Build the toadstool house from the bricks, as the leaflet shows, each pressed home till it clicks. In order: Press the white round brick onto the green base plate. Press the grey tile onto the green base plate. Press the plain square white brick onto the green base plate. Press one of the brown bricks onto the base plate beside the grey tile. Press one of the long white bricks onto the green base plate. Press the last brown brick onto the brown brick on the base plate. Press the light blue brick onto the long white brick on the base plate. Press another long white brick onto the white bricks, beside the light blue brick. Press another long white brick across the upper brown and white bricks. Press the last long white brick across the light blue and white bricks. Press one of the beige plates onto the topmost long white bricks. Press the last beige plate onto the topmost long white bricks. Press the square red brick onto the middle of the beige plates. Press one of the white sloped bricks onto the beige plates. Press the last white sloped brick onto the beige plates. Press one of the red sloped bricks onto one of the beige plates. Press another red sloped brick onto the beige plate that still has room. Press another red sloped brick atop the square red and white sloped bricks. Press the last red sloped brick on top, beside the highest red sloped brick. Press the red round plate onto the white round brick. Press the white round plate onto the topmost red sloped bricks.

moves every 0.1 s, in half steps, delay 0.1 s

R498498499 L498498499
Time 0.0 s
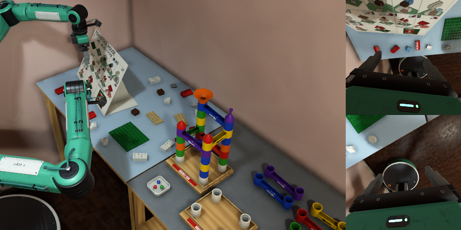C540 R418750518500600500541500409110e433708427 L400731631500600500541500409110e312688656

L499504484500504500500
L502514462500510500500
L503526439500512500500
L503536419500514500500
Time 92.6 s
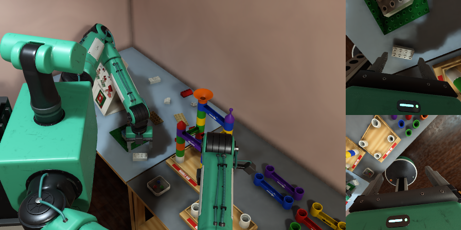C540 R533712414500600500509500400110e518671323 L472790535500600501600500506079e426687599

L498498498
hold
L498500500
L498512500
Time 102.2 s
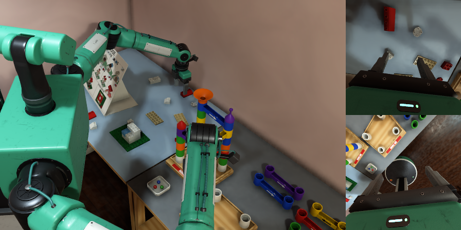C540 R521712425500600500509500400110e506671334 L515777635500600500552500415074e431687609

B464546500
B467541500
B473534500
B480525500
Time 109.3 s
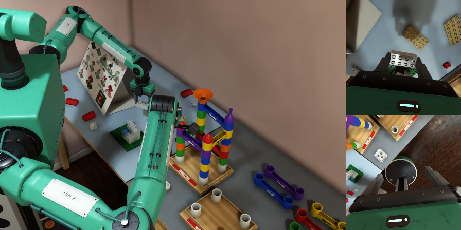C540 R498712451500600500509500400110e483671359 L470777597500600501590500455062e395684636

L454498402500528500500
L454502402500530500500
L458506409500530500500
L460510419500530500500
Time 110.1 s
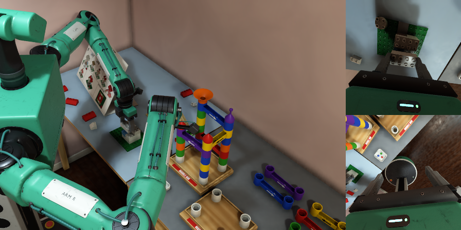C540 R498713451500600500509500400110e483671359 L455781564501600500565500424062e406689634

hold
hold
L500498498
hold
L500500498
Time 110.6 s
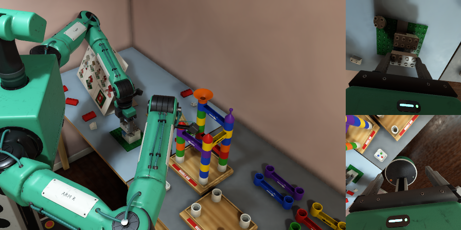C540 R498712451500600500509500400110e483671359 L455782563500600500562500422062e407690634

hold
hold
L500498498
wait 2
L500502500
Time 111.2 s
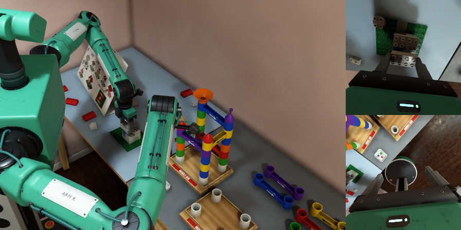C540 R498712451500600500509500400110e483671359 L455782563500600500562500422062e407690634

L502506502
L502518502
L500526500
L502524500
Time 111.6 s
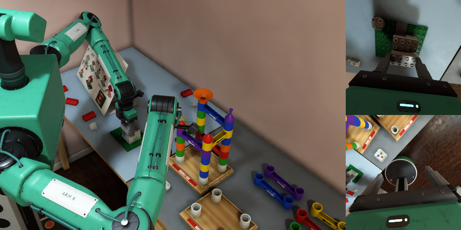C540 R498712451500600500509500400110e483671359 L456785564500600500562500422062e408690634

L502514502
L501506504
L497502503
L498502498
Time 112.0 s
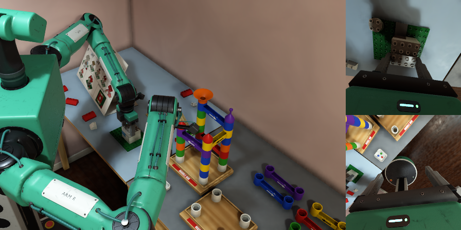C540 R498712451500600500509500400110e483671359 L456788564500600500562500422062e409692633

L501502496
L499500496
L498500500
L496502499
L497506497
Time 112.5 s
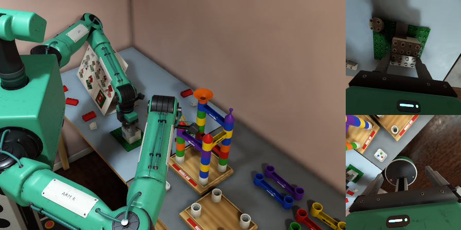C540 R498712451500600500509500400110e483671359 L456788564500600500562500422062e409692633

L497520497
L497536497
L497534497
L497532497500500500500
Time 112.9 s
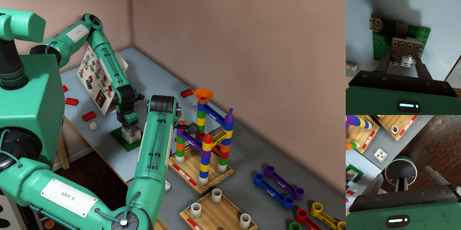C540 R498712450500600500509500400110e483671360 L456789564501600500562500422062e410692633

hold
hold
L497516497
L497502497
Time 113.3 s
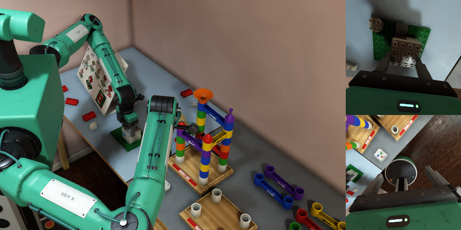C540 R498713450500600500509500400110e483671360 L456789564501600501562500422062e410693633

L497498497
L495498497500500500512
hold
L498498498
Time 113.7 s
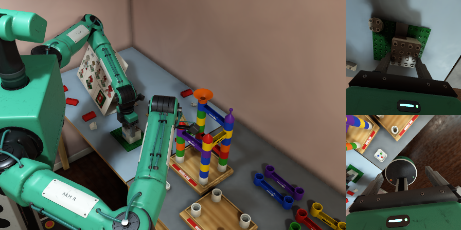C540 R498713451500600500509500400110e483671359 L456789564501600501562500422064e410693633

hold
L500492498
L498462498
L498434500
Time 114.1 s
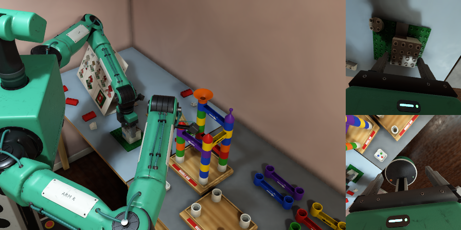C540 R498712451500600500509500400110e483671359 L456789564500600500562500422074e410693633

L506432509500502500500
L517450523500502500536
L533478550500502500500
L551502573500502500500
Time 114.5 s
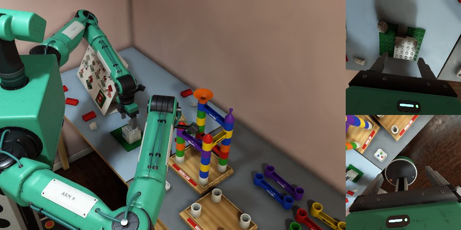C540 R498712450500600500509500400110e483671359 L458776567501600500562500421089e404688635

L558516586500502500500
L560522585500502500500e510496498
L560524585500502500500e516494499
L557526584500504500500
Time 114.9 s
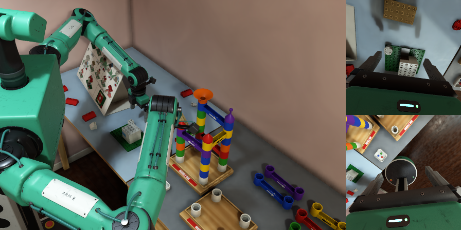C540 R498712451500600500509500400110e483671359 L470779584500600500560500420110e402686635

L552532577
L545536566502502500500
L530538545502502500500
L515536523502502498500
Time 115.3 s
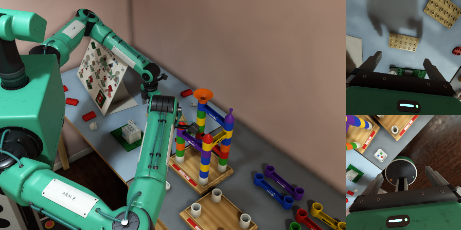C540 R498712451500600500509500400110e483671359 L481785600500600499559500419110e406687634

L504522507
hold
hold
hold
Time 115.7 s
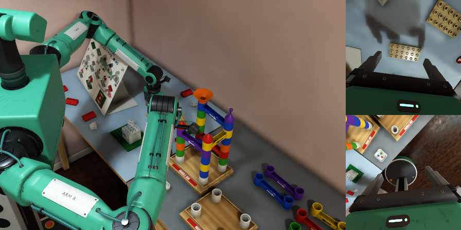C540 R498712451500600500509500400110e483671359 L484791605500600500558500418110e409689634

hold
hold
L501510494
L504526491
L503540493
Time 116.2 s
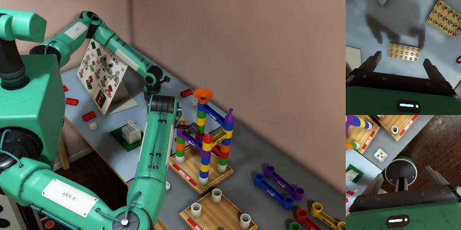C540 R498712451500600500509500400110e483671359 L484792604500600500558500418110e409690633

L499544496
L498530498500500500500
L498514498
L500504498
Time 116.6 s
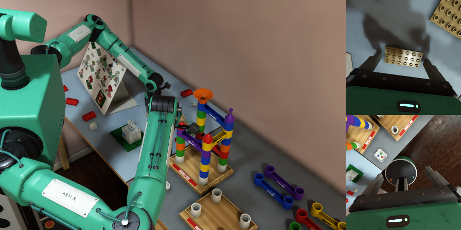C540 R498712451500600500509500400110e483671359 L485801604500600500558500418110e413693632

L500502498500500500474
hold
hold
L498498498
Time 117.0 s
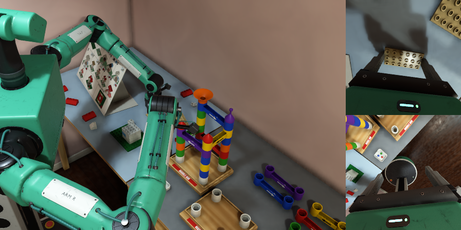C540 R498712451500600500509500400110e483671359 L485802604500600500558500418095e414693632

L498492498
L498464498
L497434497500502500500
L493432485500514500500
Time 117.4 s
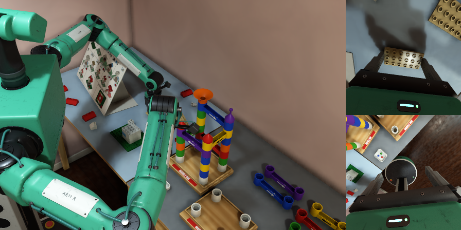C540 R498712451500600500509500400110e483671359 L485797604500600500558500418095e412692632

L486444472500528500500
L478454454500546500500e491482504
L471460441500560500500
L467464434500566500500
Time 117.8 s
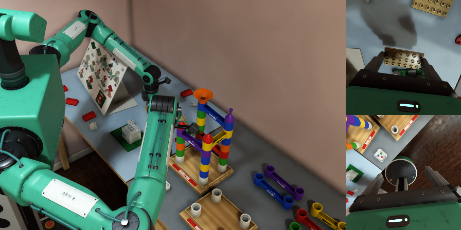C540 R498712451500600500509500400110e483671359 L482787598500600500540500408095e408688634

L465470432500566500500
L460476431500566500500
L458480431500566502500
L458488429500566502500
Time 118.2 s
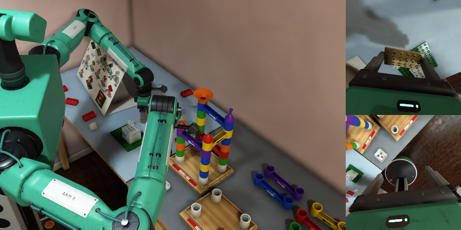C540 R498712451500600500509500400110e483671359 L473780582500600500484500401095e406687634

L460496429500566500500e527500494
L464504430500566500500
L470508439500564500500
L476516456498552500500
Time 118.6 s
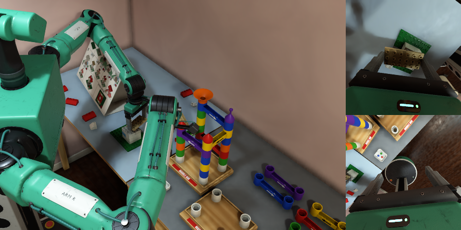C540 R498712451500600500509500400110e483671359 L466779569500600501443501418095e411687633

L484518473498536500500
L491512486500518500500
L497504495500506500500
hold
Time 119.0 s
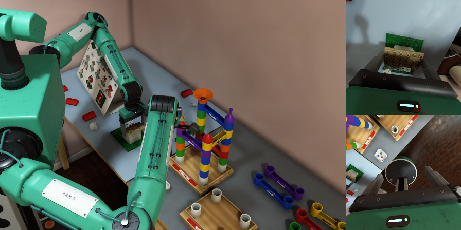C540 R498712451500600500509500400110e483671359 L463783562500600500422500438095e415690632

hold
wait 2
L498498500
L496498501
hold
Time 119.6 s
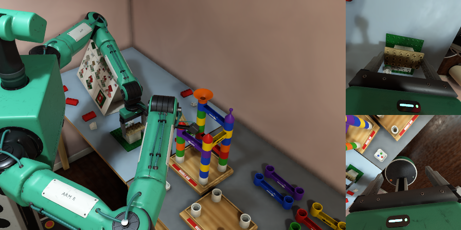C540 R498712451500600500509500400110e483671359 L463783562500600500422500438095e415690632

L498498498
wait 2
L500506498
L499512496
L499508494
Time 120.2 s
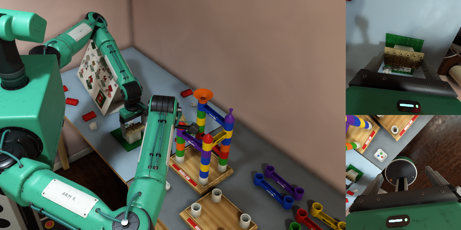C540 R498712451500600500509500400110e483671359 L463783562500600500422500438095e415690632

L501502494
L499500496
L496500501
L498500498
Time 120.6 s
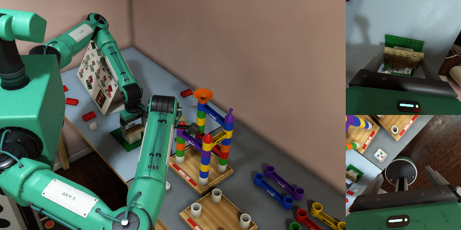C540 R498712451500600500509500400110e483671359 L463785561500600500422500438095e417691631

L499500496
L499500494
L495500497
L498500500
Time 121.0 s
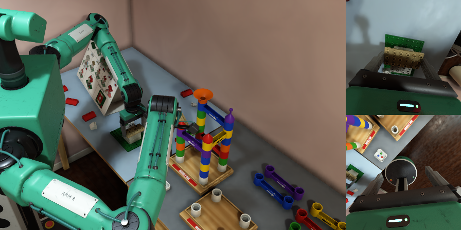C540 R498712451500600500509500400110e483671359 L463785561500600500422500438095e417691631

L500502502
hold
L498506498
L498520498
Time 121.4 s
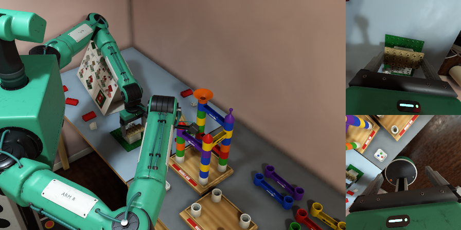C540 R498712450500600500509500400110e483671359 L463785561500600500422500438095e416691631

L498534498
L498532498
hold
L496528501
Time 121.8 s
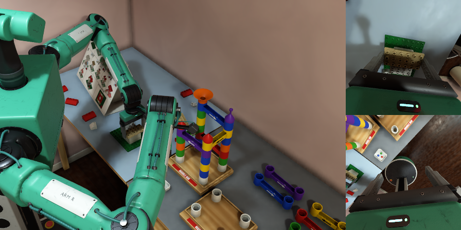C540 R498712450500600500509500400110e483671360 L463786561500600500422501438095e417691631

hold
L496526501
L496512501
L496500501
L498498500
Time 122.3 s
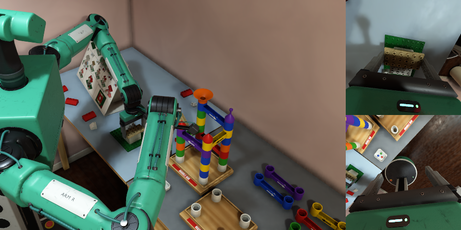C540 R498713450500600500509500400110e483671359 L463787561501600500422501438095e417692631

L498498498500500500511
hold
hold
hold
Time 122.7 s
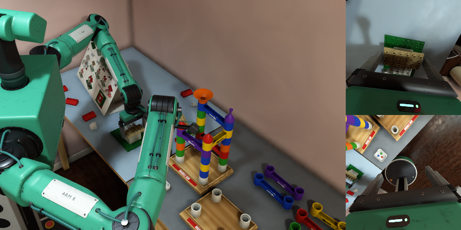C540 R498712451500600500509500400110e483671359 L463786561500600500422501438106e417692631

L498492498
L498468498
L500442500500496500500
L507440505500484500500e489478505
L517454513500472500504e495478503
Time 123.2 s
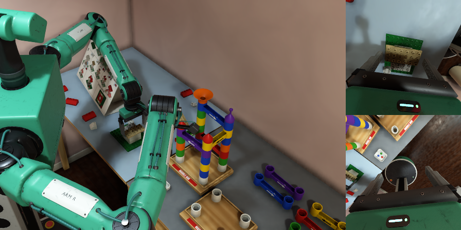C540 R498712451500600500509500400110e483671359 L463780561500600500423500437106e414689632

L539474528500466500500
L558490541500464500500
L568502547500464500500
L568510549500464500500
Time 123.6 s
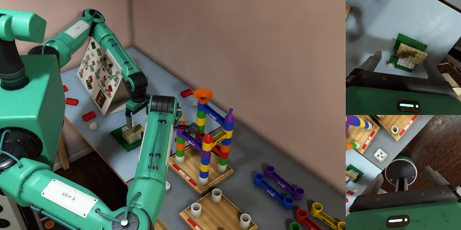C540 R498712450500600500509500400110e483671359 L471774567500600500440500420110e414686633

L568514549500464500500
L568514549502464500500
L568516549502464500500
L568516549500464500500e540504485
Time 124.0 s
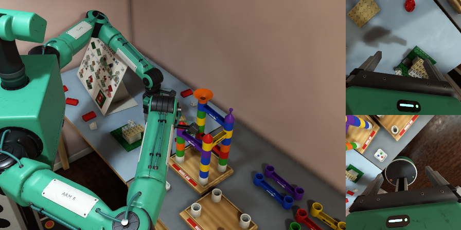C540 R498712451500600500509500400110e483671359 L485776577500600500461500408110e418687631

L568514549500464498500
L570514548502464498500
L568518547502464500500
L565520545502464500500
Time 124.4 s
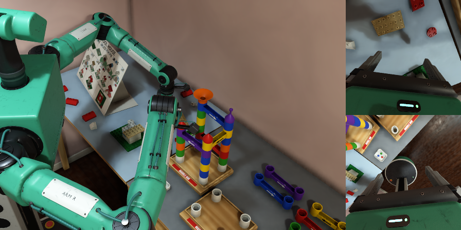C540 R498712451500600500509500400110e483671359 L502781589500600500491500400110e426689628

L558524543500464498500
L551528536500464498500
L534532523502464500500e538516477
L517530513502468500500
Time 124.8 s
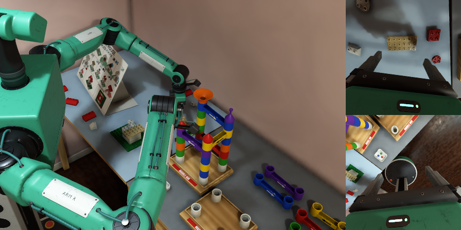C540 R498712451500600500509500400110e483671359 L514786598500600499515499401110e434693624

L507516505502480498500
hold
hold
hold
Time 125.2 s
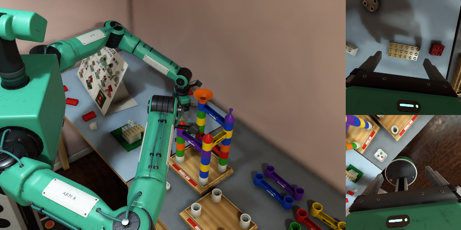C540 R498712451500600500509500400110e483671359 L518791601500600500534500406110e437694622

L500512498
L502528498
L500540498
L500542498
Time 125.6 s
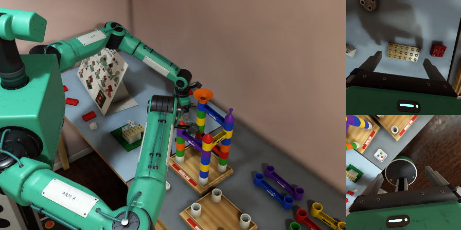C540 R498712451500600500509500400110e483671359 L518794601500600500533500406110e438696621

L497532497
L500514498
L498504500
L498502498
